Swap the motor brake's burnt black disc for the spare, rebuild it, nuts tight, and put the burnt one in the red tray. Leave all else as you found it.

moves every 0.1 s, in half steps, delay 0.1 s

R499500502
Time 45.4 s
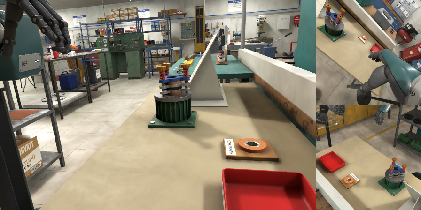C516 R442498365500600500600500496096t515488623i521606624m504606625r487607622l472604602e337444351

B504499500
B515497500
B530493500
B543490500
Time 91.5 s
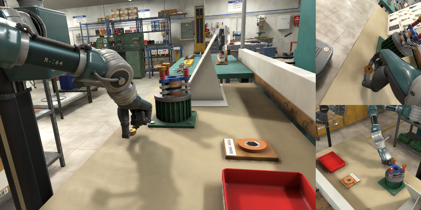C516 R480562398500600500529500596011t518528606i518565607m507545562r490543556l478541551e419484324

R499516502t500505498i501493497e501510498
R497508501500502500500t500502499i500498499e493514495
R497504501500504500500t500499500i500501500e491510497
R497502503500502500500t500498500e496506499
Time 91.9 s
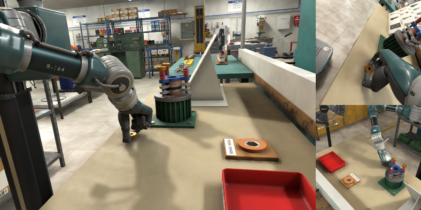C516 R480564398500600500530500595012t518528606i517566607m507545562r490543556l478541551e419486324

Rt500497500i500502500e497504497
Rt500497500i500502500
Rt499494501i499506500m500499502r500499501l500499501
R499498502m500499506r500499502l501498503
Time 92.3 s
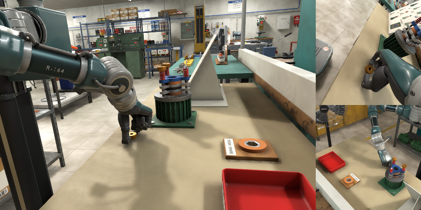C516 R480564398500600500530500595018t517524606i517569607m507545563r490543556l478541551e419487324

Rt499497500r500498506l500499504
Rm500500506r500499504l500499503
Rm500500506r500497504l501499505
R499480502500502500500r500498504
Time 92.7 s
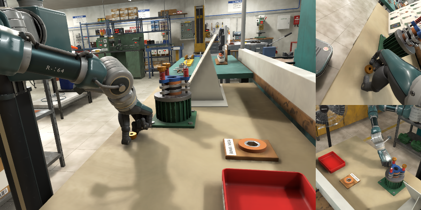C516 R480564398500600500530500595022t517521606i517573607m507544571r490541561l478539556e419487324

R499446502500506500500m500500503l501500504
R499414502501520498500t500502500i500499500r500501503
R499396504498542499500t500505499i500496499m500500499r500501500l500501499
R499386504500558500500t500502500i500498500m499500500r500501501l500501500
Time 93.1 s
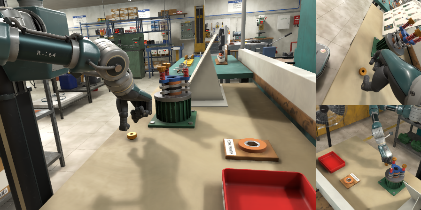C516 R480549398500600500544500590020t517523606i517571607m507544574r490540565l479539559e411486322

R501384504500566500500t500499501i500501501l500500501
R512392508500570500500m500500501
R528404516499578502500
R539418527499582502500t500499500
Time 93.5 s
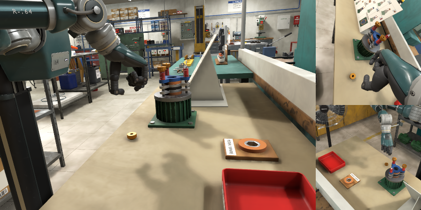C516 R482527399500600500582500557021t517522607i517572608m506544574r490540566l479539560e410483322

R541438540499584502500e601434521
R541454551500584500500
R532466560498586499500
R518476568498590499500
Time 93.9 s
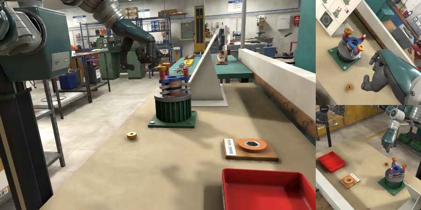C516 R490516408500600500600500501021t517522607i517572608m506544574r490540566l479539560e434468330

R513482572498596499500
R524492576498602499500
R538498584499606502500e623420669
R548504587499610502500e583398691
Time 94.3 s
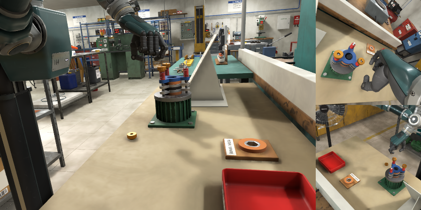C516 R495514423500600501577501436021t517522607i517572608m506544574r490540566l479539560e463452359

R550502586497610501500e544394698
R544508575498600499500e530440672
R536514560499582497500e531492623
R522516533501548498500
